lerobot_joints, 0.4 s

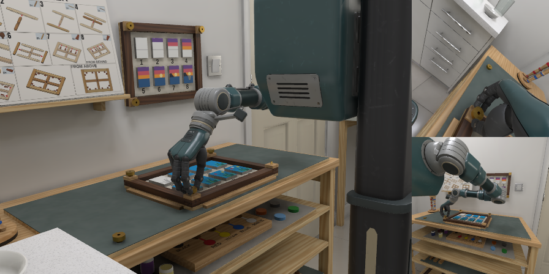R joints 61 32 -88 124 63 -56 -2, 317 92 66, 0 0 -100, -5 100 0, 18, tips 14 31 124, 24 64 125, 6 64 125, -10 42 56, -22 42 51. Torso joints 700. Base. Camera -318 698 357, 68 -71 -19, -73 -69 -4
{"j1.pos": 61.3, "j2.pos": 32.3, "j3.pos": -88.1, "j4.pos": 124.3, "j5.pos": 63.4, "j6.pos": -55.6, "j7.pos": -2.2, "grip.pos": 18, "thumb_x.pos": 14.1, "thumb_y.pos": 31.0, "thumb_z.pos": 124.0, "index_x.pos": 23.7, "index_y.pos": 63.9, "index_z.pos": 124.8, "middle_x.pos": 5.7, "middle_y.pos": 63.5, "middle_z.pos": 125.0, "ring_x.pos": -9.7, "ring_y.pos": 42.2, "ring_z.pos": 56.1, "little_x.pos": -21.8, "little_y.pos": 41.8, "little_z.pos": 51.1, "t1.pos": 700.3, "forward.pos": 0.0, "left.pos": 0.0, "turn_left.pos": 0.0}

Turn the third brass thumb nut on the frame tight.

{"j1.pos": 46.8, "j2.pos": 26.9, "j3.pos": -83.6, "j4.pos": 134.2, "j5.pos": 22.6, "j6.pos": -82.0, "j7.pos": 50.3, "grip.pos": 3, "thumb_x.pos": 16.8, "thumb_y.pos": 46.8, "thumb_z.pos": 119.1, "index_x.pos": 22.5, "index_y.pos": 57.4, "index_z.pos": 122.9, "middle_x.pos": 6.0, "middle_y.pos": 56.2, "middle_z.pos": 122.1, "ring_x.pos": -9.8, "ring_y.pos": 42.0, "ring_z.pos": 56.3, "little_x.pos": -21.3, "little_y.pos": 41.4, "little_z.pos": 51.4, "t1.pos": 700.4, "forward.pos": 0.0, "left.pos": 0.0, "turn_left.pos": 0.0}
